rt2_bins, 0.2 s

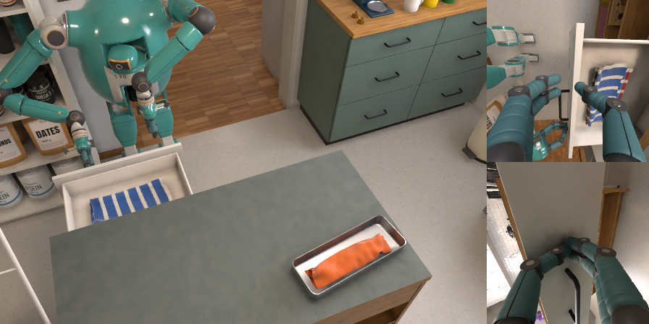R 401 -259 776, 86 1 -51, -51 -1 -86, 0, tips 0 -3 144, 12 5 146, -12 6 146. L 392 20 905, 8 0 -100, 100 -1 8, 20, tips 0 19 145, 12 -18 147, -12 -18 146. Base. Camera 1640 -43 2101, -62 22 -76, 34 94 -1

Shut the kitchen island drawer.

0 132 128 128 128 128 128 255 128 132 126 128 125 127 128 125 127 128 128 128 128 128 128 214 128 128 128 128 128 128 128 128 128 128 128 128
